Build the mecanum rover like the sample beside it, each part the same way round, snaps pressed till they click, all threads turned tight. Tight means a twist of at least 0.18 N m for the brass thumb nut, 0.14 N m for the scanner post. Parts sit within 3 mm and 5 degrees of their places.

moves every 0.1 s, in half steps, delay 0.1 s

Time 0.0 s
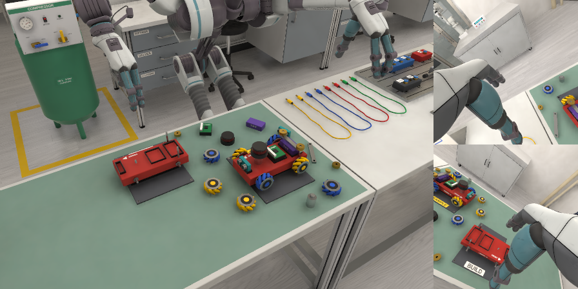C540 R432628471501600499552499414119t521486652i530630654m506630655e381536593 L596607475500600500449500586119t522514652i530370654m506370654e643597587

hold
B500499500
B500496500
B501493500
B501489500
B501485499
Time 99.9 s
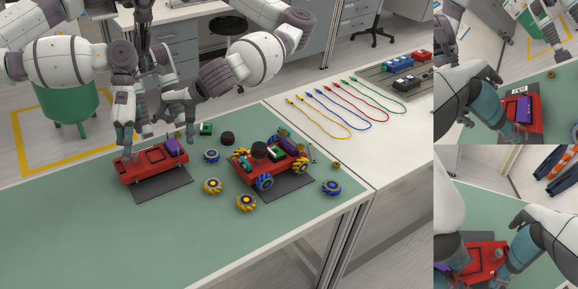C540 R434658447501600495493495400085t521486652i521629653m509554593e320603468 L461656462473595484582514444085t521514652i522371653m509446593e564609539

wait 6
R478502487504468500500 L530488503502496498500t500494501i499501500
R459506475506434500500 L562478506502492496500t500490501i499504501
R445502472506420500500 L592478507502488494500t500488501i499507502e545474543
R449500474506424500500 L608490509504486494500t500489500i500510501e548474552
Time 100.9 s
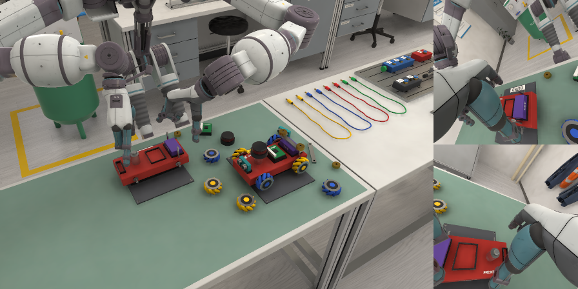C540 R428659444500600499524499403085t522486652i521629653m509554593e303594479 L469653463476596484584513448077t521507653i521373653m509446593e570606545

R469498481504452498500 L620496508506486492500t500489500i500511501e546478555
R490500490 L622502508508486492500t500489500i500511500e540482553
L622502506508486492500t500490500i500510500e538482553
L620502506506484492500t500490495i500511500e534482549
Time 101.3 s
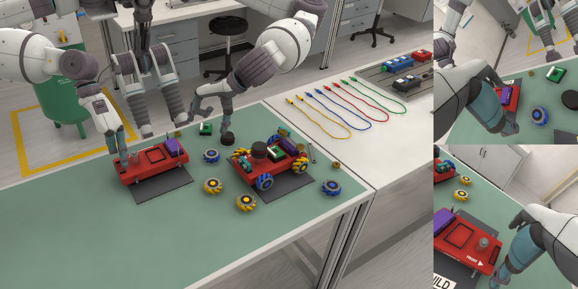C540 R423659441500600501551501414085t522486652i521629653m509554593e296589486 L495653465482597486590511458056t521493653i521387655m509446593e579602557

L618500508506484492500t502488487i501511494e531482547
L618498510506486492500t502489484i501511489e527482543
L620500508508486492500i503510484e523482539
L620502506508484492500t501495491i503509486e519484535
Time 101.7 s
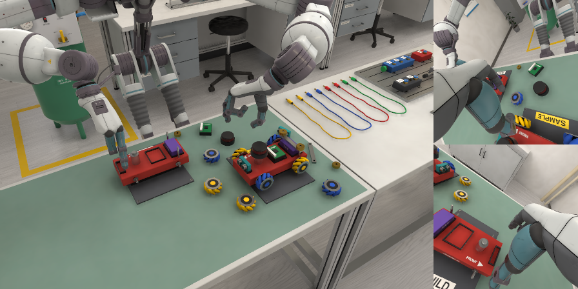C540 R423659441500600501550500414085t522486652i521629653m509554593e296589486 L521653467488599489595508469034t523478640i522402647m509446593e585598566

L618500506506484492500t500493495i502509491e517484533
L618502508506486492500t500492497i501509496e513484526
L618502508508486492500t500491499e509486518
L618504508508484492500i501505500e508488512
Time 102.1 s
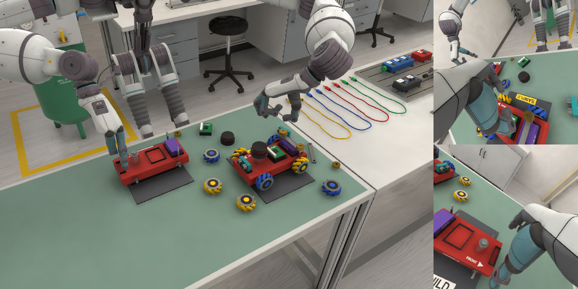C540 R423658441500600501550500414085t522486652i521629653m509554593e296588486 L547653468494600493598505480021t524471633i525414635m509446593e588595572

L614518508508486492500i500503500e504494508
L608536505508486494500t501500500e500502500
L586568503506490494500t501500500e494518494
L558594502504492494500t500502500i500502500e490534490
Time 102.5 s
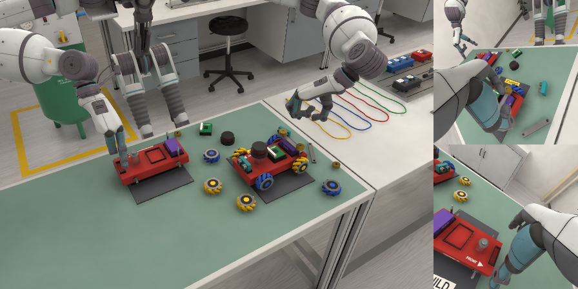C540 R423659441500600501550500414085t522486652i521629653m509554593e296589486 L572658470497600499600503491014t524466633i526418635m509446593e588596573

L528598499t500495498i501508498m500500497e488538490
L508586500t499500500i500501500m499500500e488536490
L498552500t500499500i500498500m500500501e494522494
L498516500
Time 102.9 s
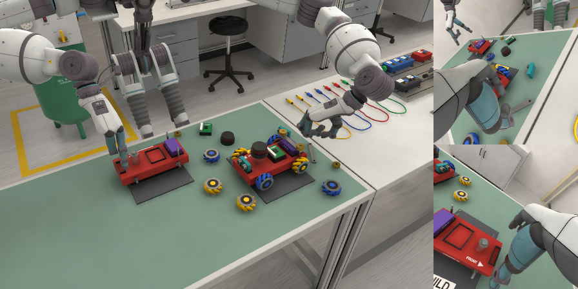C540 R423659441500600501550500414085t522486652i521629653m509554593e296588486 L577677470499600500600501494010t524465633i526422634m508446592e586603571

hold
hold
hold
hold
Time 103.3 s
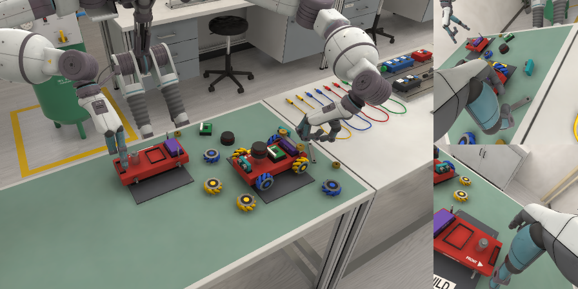C540 R423659441500600501550500414085t522486652i521629653m509554593e296589486 L577678470500600500600500493013t524465633i526418635m509446593e586603571

R500500500
R498498502
hold
hold
hold
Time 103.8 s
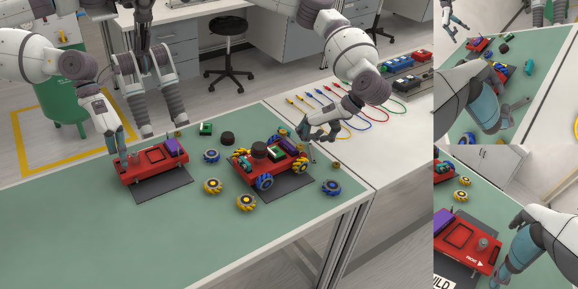C540 R422658441500600501550500414085t522486652i521629653m509554593e296588487 L577678470500600500600500493013t524465633i526418635m509446593e586603571

hold
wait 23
L498522500500504500500
L498546500500508500500
L496558500
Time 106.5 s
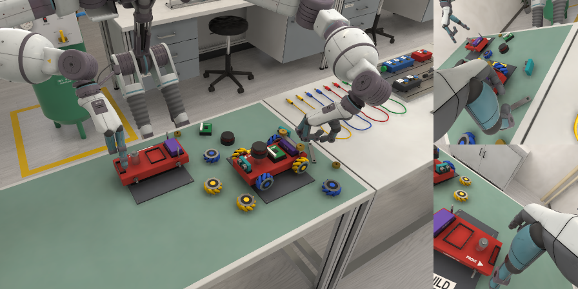C540 R422658442500600501550500414085t522486652i521629653m509554593e296588487 L577681471500600500600500491013t524465633i526418635m509446593e585606569

L500552498
L500542500e492514492
L500530500e494506494
R500500500 L498514500
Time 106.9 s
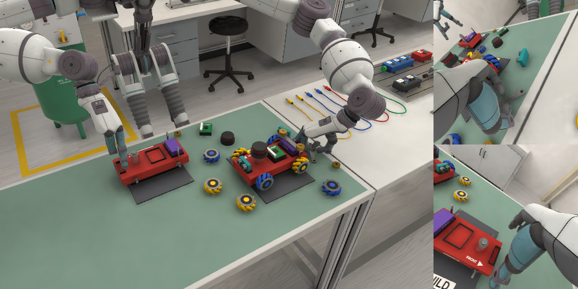C540 R423658441500600501550500414085t522486652i521629653m509554593e296588486 L577691470499600500599501490013t524465633i526418635m509446593e583610568

hold
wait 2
Li500499501
Lt500497500i500502501
Lt500495500i500504501
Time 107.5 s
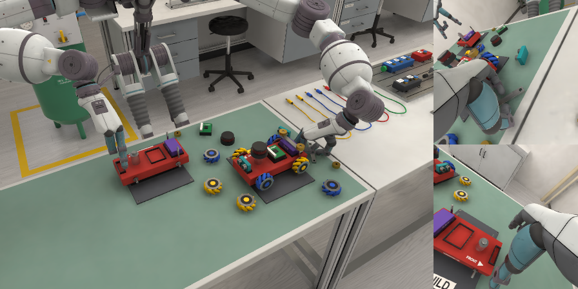C540 R423658441500600501550500414085t522486652i521629653m509554593e296588486 L576692470500600500599500490012t524465633i526419634m509446593e583610567

hold
Li500504500
Li501505500
Lt500499500
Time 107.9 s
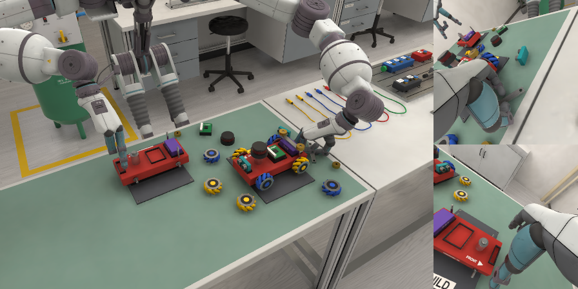C540 R422658441500600501550500414085t522486652i521629653m509554593e296588486 L576692470500600500599500490005t524461633i526423635m509446593e583610567

Lt500498500i501504501
Lt500497500i500504501
Lt500501500i500504501
Li500505500
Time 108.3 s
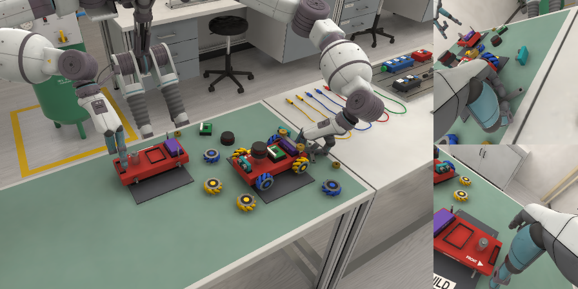C540 R422658441500600501550500414085t522486652i521629653m509554593e296588486 L576692470500600500599500490002t524459633i527427635m509446593e583610567

Lt500498499i500502499m500500499
Lt501492497i501505497m500500496
Lt501487495i502508495
Lt501488495i502509495m500500496
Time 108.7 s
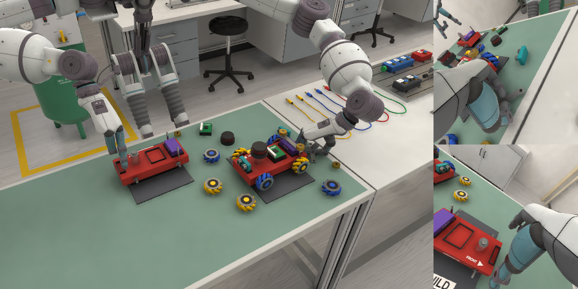C540 R423658441500600501550500414085t522486652i521629653m509554593e296588486 L576692470500600500599500490001t524458633i527429635m509446590e583610568

Lt501488495i502511495m500500496
Lt501488495m500500496
Lm500500496
Lm500500496
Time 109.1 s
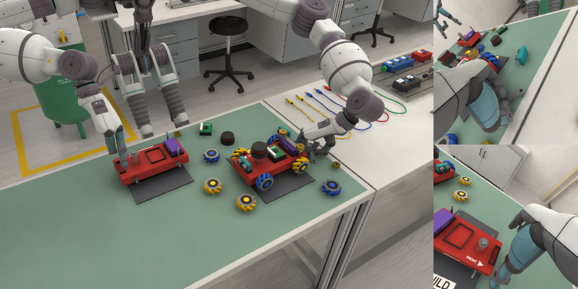C540 R423658441500600501550500414085t522486652i521629653m509554593e296588486 L576692470500600500599500490000t524458633i527429635m509446585e583610568

hold
Lm500500496
hold
hold
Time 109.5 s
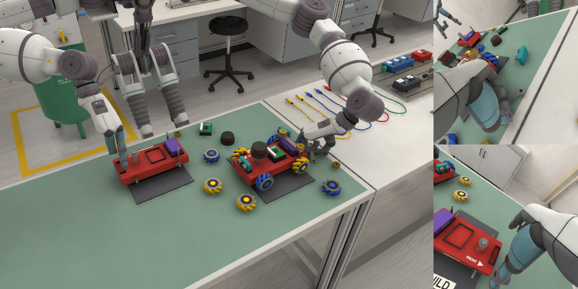C540 R423658441500600501550500414085t522486652i521629653m509554593e296588486 L576692470500600500599500490000t524458633i527429635m509445581e583610568

Lm500499498
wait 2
L502496502
L502488502
L500480500
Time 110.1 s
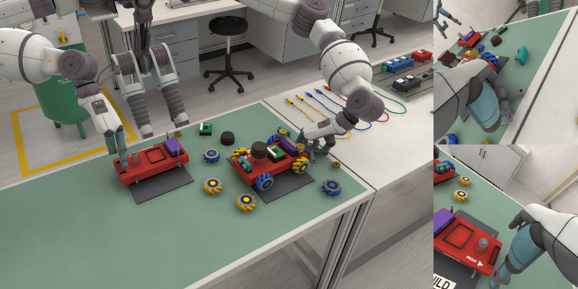C540 R423658441500600501550500414085t522486652i521629653m509554593e296588486 L577692471500600500600500490001t524458633i527429635m509444579e583609568

L498472498
L496448498
L492422500e516462512
L474400497500496500500e519452519
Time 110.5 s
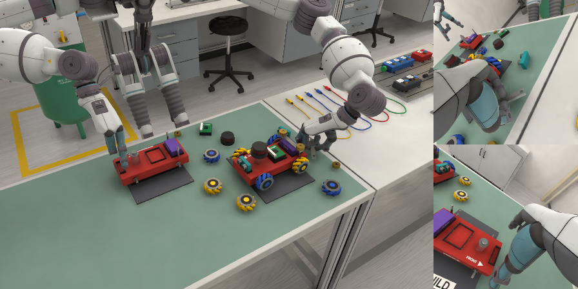C540 R423658441500600501550500414085t522486652i521629653m509554593e296588486 L576683470500600500599500490001t524458633i527429635m509444579e585604570

L454392497500492500500e519452521
L432396496500490502500
L416410493500488502500
L398436491502486502500
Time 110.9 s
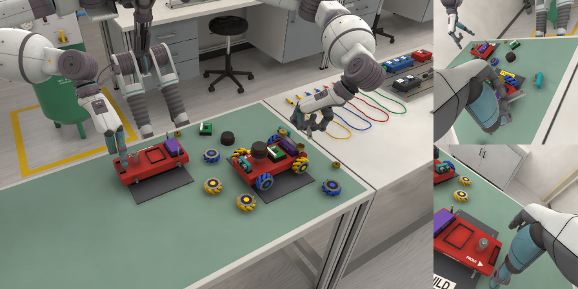C540 R423658441500600501550500414085t522486652i521629653m509554593e296588486 L565661470500600499600500496001t524458633i527429635m509444579e589596574

L386460490502482502500e504484506
L378482490500482502500e500492500
L374492490500482502500e496500494
L372502490500480502500e494506488
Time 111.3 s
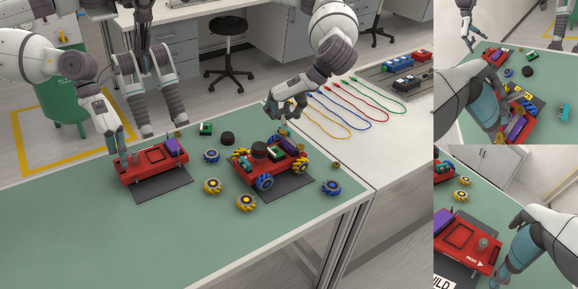C540 R423658441500600501550500414085t522486652i521629653m509554593e296588486 L540653468501600500600499508001t524458633i527429635m509444579e589594574

L374502490500480502500e493504482
L372502490498482504500e489502474
L370502490498482504500e485500468
L372502490498480502500e481498459
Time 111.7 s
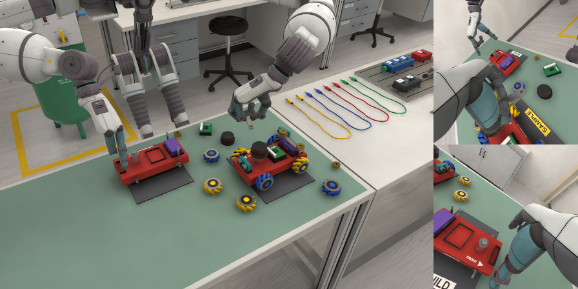C540 R423658441500600501550500414085t522486652i521629653m509554593e296588486 L513653466500600500597500522001t524458633i527429635m509444579e586593568

L372502488498480502500e477496453
L372504490500482502500e472496445
L372510490500482502500e468496441
L376524488498482502500e462502439
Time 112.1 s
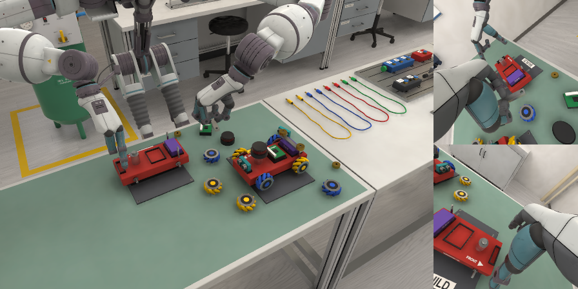C540 R423658441500600501550500414085t522486652i521629653m509554593e296588486 L486653464500600501593500536001t524458633i527429635m509444579e580592556

L382536488498482502500e458508439
L404550493498486502500
L434558496498490500500
L466540497
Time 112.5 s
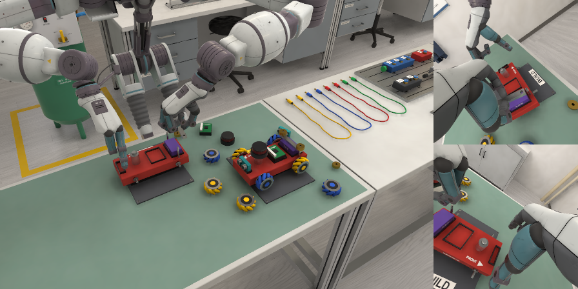C540 R422659441500600501550501414085t522486652i521629653m509554593e296588486 L463662462500600501589500546001t523457633i527429635m509444579e572595545

Lt503488495
hold
hold
hold
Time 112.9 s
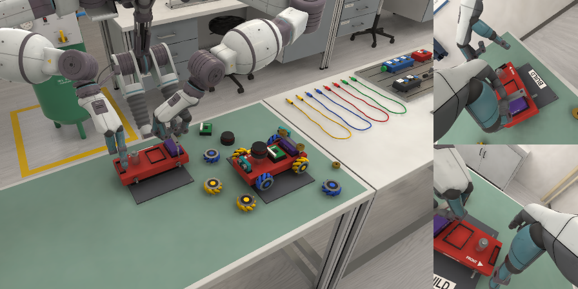C540 R423658441500600501550500414085t522486652i521629653m509554593e296588486 L461665462500600500588500548000t524457633i527429636m509444579e571596544

hold
hold
hold
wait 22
L498504498504496504500
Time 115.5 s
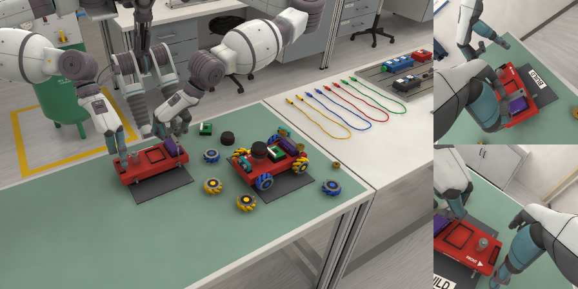C540 R423658441500600501550500414085t522486652i521629653m509554593e296588486 L461665462500600500588500548000t524457633i527429636m509444579e571596544

L498508498508492506500
L498510498
L500510498
L500510498
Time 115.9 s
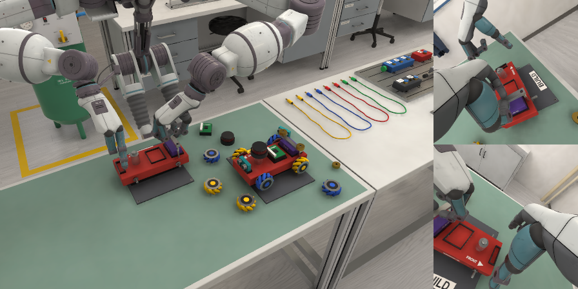C540 R423658441500600501550500414085t522486652i521629653m509554593e296588486 L460666461497600503586501551000t524457633i527429636m509444579e571598544

L502508498
L502506500
L504504504
L502504504
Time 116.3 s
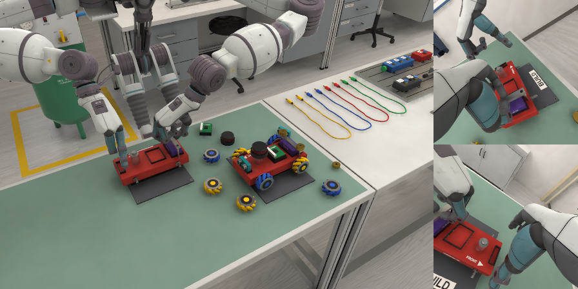C540 R422658442500600501550500414085t522486652i521629653m509554593e296588486 L460668461497600503586501551000t524457633i527429636m509444579e571599545

L498502504
L496502502
L494500498
L496500496e498494494
